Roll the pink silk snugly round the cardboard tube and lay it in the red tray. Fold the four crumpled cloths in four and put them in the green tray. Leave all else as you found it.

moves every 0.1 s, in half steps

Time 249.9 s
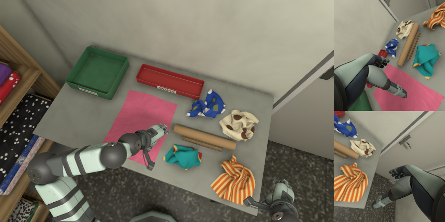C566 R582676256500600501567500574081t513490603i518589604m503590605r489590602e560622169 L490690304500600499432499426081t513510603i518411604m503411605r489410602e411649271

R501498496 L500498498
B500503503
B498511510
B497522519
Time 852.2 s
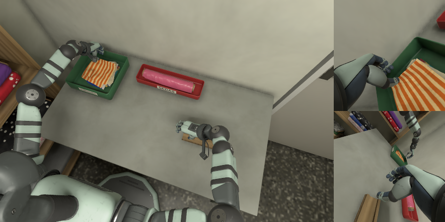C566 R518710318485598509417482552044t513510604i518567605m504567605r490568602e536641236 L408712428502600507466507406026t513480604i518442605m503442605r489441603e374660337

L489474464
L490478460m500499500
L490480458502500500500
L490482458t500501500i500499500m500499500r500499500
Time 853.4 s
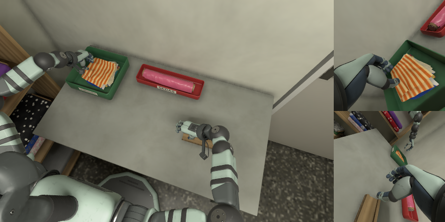C566 R518710318485598509417483552044t513510604i518567605m504567605r490568602e536641237 L402701404503600508466509406030t512482604i518440605m503439606r489439603e349647325

hold
L499498498
hold
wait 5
L497502503t500502500i500498500m500498500r500498500
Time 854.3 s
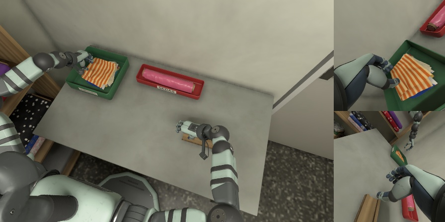C566 R518710318485598509417483552044t513510604i518567605m504567605r490568602e536641237 L402701404503600508466508406030t512482604i518440605m503439606r489439603e348647325

L494504509m500499500
L488508514t500505500i500495500m500496500r500496500
L485510517498500501500t500501500i500499500m500499500r500499499
L485510519t500504500i500496500m500496500r500497499
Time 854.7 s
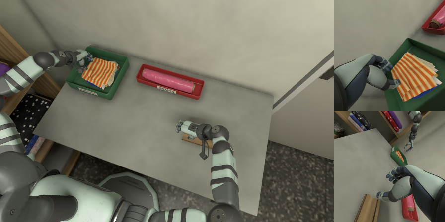C566 R518710318485598509417483552044t513510604i518567605m504567605r490568602e536641237 L400703407503600508466508406036t512485604i518436605m503437606r489436603e349648326

L487510517t501501500i500499500m500499500r500499500
L485512519498500500500t501504500i500496500m500496500r500496500
L485512519t500501500i500499500m500499500r500499500
L485510519498500501500t500504500i500496500m500496500r500496500
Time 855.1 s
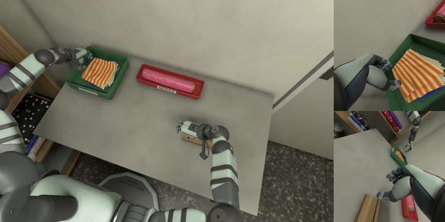C566 R518710318485598509417483552044t513510604i518567605m504567605r490568602e536641236 L397706412502600506466506406042t513488604i518433605m503433606r489433602e351650328

L485512517t500501500i500499500m500499500r500499500
L487514517t500504500i500496500m500496500r500496500
L487516517498500500500t500501500i500499500m500499500r500499500
L488524515498500501500t500504500i500496500m500496500r500496500
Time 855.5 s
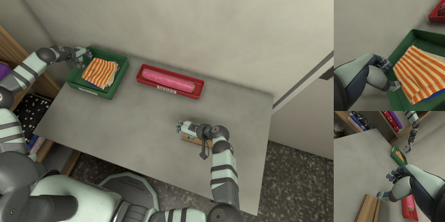C566 R518710318485598509417483552044t513510604i518567605m504567605r490568602e536641236 L394709416502600504466504406047t513490604i518431605m503431606r489430602e353652330

L490528514498500501500t500501500i500499500m500499500r500499500
L493530513498500501500t500504500i500496500m500496500r500496500
L493528511t500502500i500499500m500499500r500499500
L494520507498500500500t500505500i500496500m500496500r500496500
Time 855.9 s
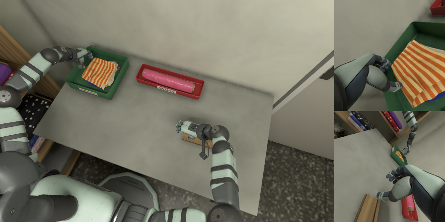C566 R518710318485598509417483552044t513510604i518567605m504567605r490568602e536641236 L392715419500600502466502406053t512493604i518428605m503428606r489427602e356656333

L495514503t500507500i500494500m500494500r500494500
Lt500510500i500491500m500491500r500491500
Lt500509500i500492500m500491499r500491500
Lt500506500i500494500
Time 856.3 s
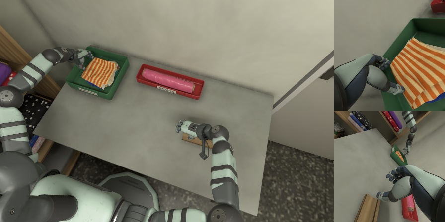C566 R518710318485598509417483552044t513510604i518567605m504567605r490568602e536641236 L392718420501600501466501406072t512503604i518418606m503419606r489418602e356657333

hold
L499500498
L499504498
L499508498
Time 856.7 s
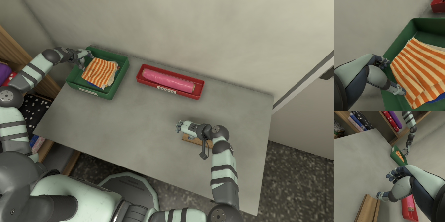C566 R518710318485598509417483552044t513510604i518567605m504567605r490568602e536641236 L392718420501600501466501406078t512506604i518415606m503416605r489415602e356657333

L499510498
L500510498
L500510498
L499510498
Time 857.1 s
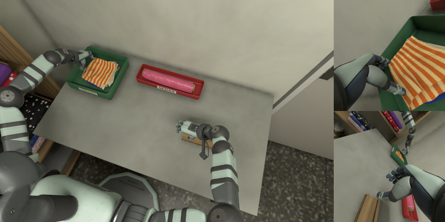C566 R518710318485598509417483552044t513510604i518567605m504567605r490568602e536641236 L392721420501600501466501406078t512506604i518415606m503416605r489415602e356658334

L499510498
L499510498
L499510498
L499510498
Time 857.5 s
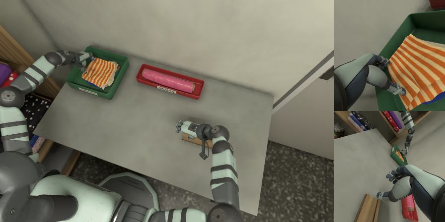C566 R518710318485598509417483552044t513510604i518567605m504567605r490568602e536641236 L392723420501600501466501406078t512506604i518415606m503416605r489415602e356659334

L499510498
L499508498
L499508498e502514507
L500510498
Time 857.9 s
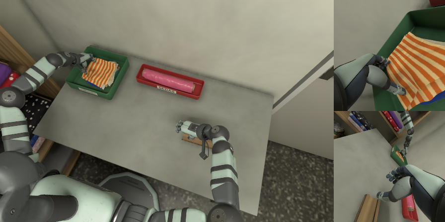C566 R518710318485598509417483552044t513510604i518567605m504567605r490568602e536641236 L392726420501600501466501406078t512506604i518415606m503416605r489415602e355661334

L499510498
L499508498
L499510498
L500510498
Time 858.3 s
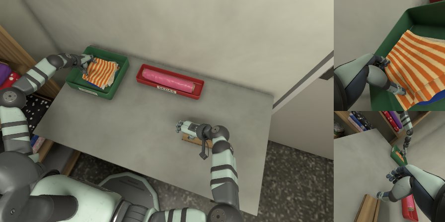C566 R518710318485598509417483552044t513510604i518567605m504567605r490568602e536641236 L392728420501600501466501406078t512506604i518415606m503416605r489415602e355662335

L501510496
L499510496
L499510498
L499510498
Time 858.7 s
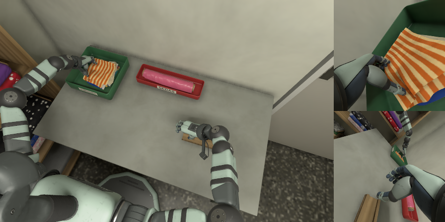C566 R518710318485598509417483552044t513510604i518567605m504567605r490568602e536641236 L392730420501600501466501406078t512506604i518415606m503416605r489415602e355663335

L499510498
L499510498
L500510498
L499510498
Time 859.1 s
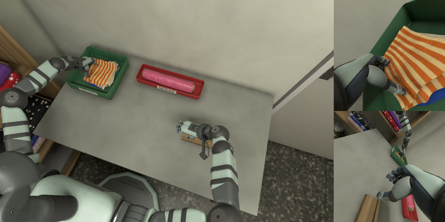C566 R518710318485598509417483552044t513510604i518567605m504567605r490568602e536641236 L392733420501600501466501406078t512506604i518415606m503416605r489415602e355664335

L499508498500500502500t501500500
L499498498500500500500
Lm501500501
hold
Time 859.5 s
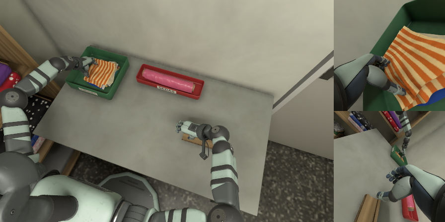C566 R518710318485598509417483552044t513510604i518567605m504567605r490568602e536641237 L392733420501600501466501406078t512506604i518415606m503416605r489415602e355664335

hold
hold
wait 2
Lt502499501m499499500
L499498498m499499499
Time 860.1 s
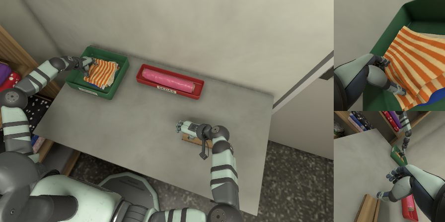C566 R518710318485598509417483552044t513510604i518567605m504567605r490568602e536641236 L392733420501600501466501406078t513506605i518415606m503416606r489415602e355664335

L499494498
L499490498i500499500
L499484498t500495501i500502500m500502500r500504500
L499478498t499494502i500504501r500505500
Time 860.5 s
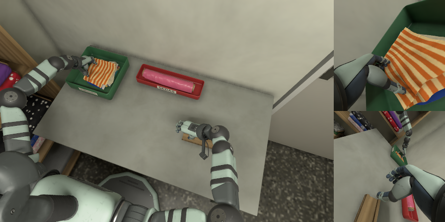C566 R518710318485598509417483552044t513510604i518567605m504567605r490568602e536641236 L392730420501600501466501406075t513503605i518417606m503416605r489418602e355663335

L500476498
L500478498t500504499i500498499m501499500r500496500
L498478500
L498478500500500502500t500505499
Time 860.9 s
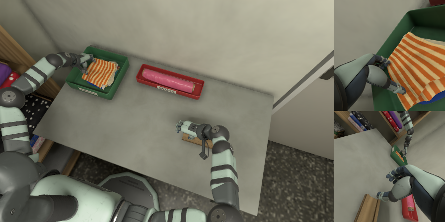C566 R518710318485598509417483552044t513510604i518567605m504567605r490568602e536641236 L392725420501600501466501406077t513505605i518416605m504416605r489415602e355661334

L499478498i500499500
L500480498
L499480498
L499484498
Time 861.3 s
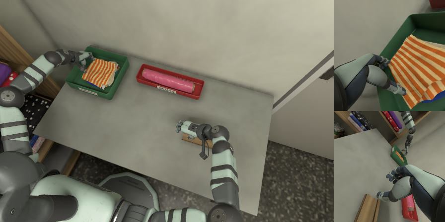C566 R518710318485598509417483552044t513510604i518567605m504567605r490568602e536641236 L392721420500600501466501406078t513506605i518415605m504416605r489415602e356659334

L499488498
L500492498
hold
hold
hold
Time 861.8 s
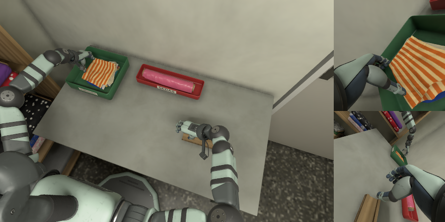C566 R518710318485598509417483552044t513510604i518567605m504567605r490568602e536641236 L392720420500600501466501406078t513506605i518415605m504416605r489415602e356658334

L500488494
L501476490502498499500
L502464486
L504456483502500499500
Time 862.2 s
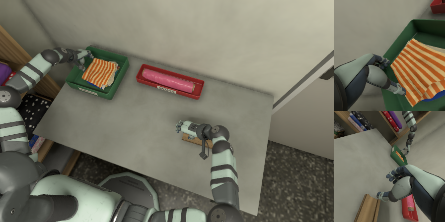C566 R518710318485598509417483552044t513510604i518567605m504567605r490568602e536641236 L392716419500600502467502406078t513506605i518416605m504416605r489415602e355655332

L508454477
L507458471502500499500
L507464465505500497500
L507470458
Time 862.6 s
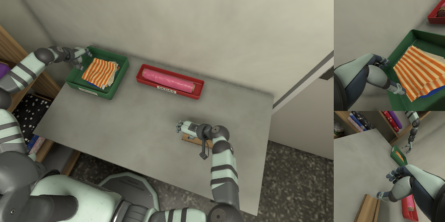C566 R518710318485598509417483552044t513510604i518567605m504567605r490568602e536641236 L394707413502600505466505406078t513506605i518416605m504416605r489415602e350650328

L509472455502500499500
L511474455
L511474455502500499500e477492484
L509474455502500499500
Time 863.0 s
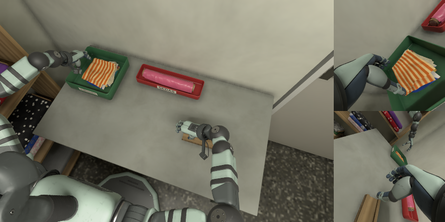C566 R518710318485598509417483552044t513510604i518567605m504567605r490568602e536641237 L397701403503600507467507406078t513506605i518416605m504416605r489415602e344647323

L507476458502500499500
L508480463
L505484472
L503488482502500500500
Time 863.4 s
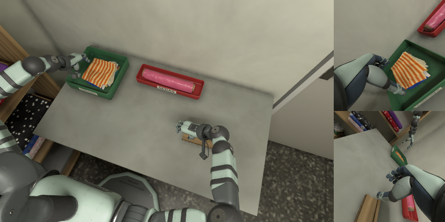C566 R518710318485598509417483552044t513510604i518567605m504567605r490568602e536641237 L398697396503600508467508406078t513506605i518416605m504416605r489415602e341645320

L502494490
hold
hold
hold
R497496495500502500500t500499500i500502500m500502500r500501500 L501498488500502500500
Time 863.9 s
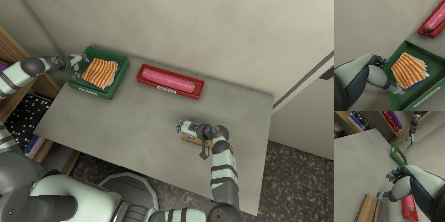C566 R518710318485598509417483552044t513510604i518567605m504567605r490568602e536641237 L398696395503600509467509406078t513506605i518416605m504416605r489415602e341645319

R498492491500506500500r500502500 L504494478500502498500t500501500i500499500m500499500
R497488487500510500500t500496500i500505500m500505500r500504500 L505490466502504499500
R495484486500512500500t500499500i500502500m500502500r500502500 L507492456502506499500i500499500m500499500r500499500
R494484484500514500500t500496500i500504500m500504500r500504500 L509490455502506499500
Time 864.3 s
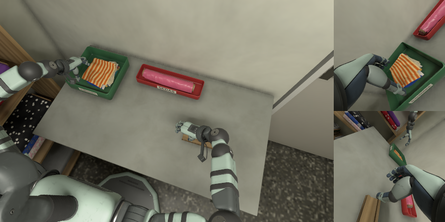C566 R517708316485598510420483558050t513508604i518571605m504571605r489571602e535640232 L400695388504599510464511407080t513507604i518414605m504415605r489415602e337644317

R493486488500514500500t500498500i500501500m500501500r500501500e503506472 L509490457502506499500t500501500m500499501r500498500
R489488495500512500500t500495500i500504500m500504500r500504500e531550469 L507492456502506499500m500499500
R492486490500512500500t500499500i500501500m500501500r500501500e553594464 L509492459502504499500t500501500i500499500m500499500
R501482480500512498500t500496500i500504500m500504500r500504500e542584465 L510490459502504499500
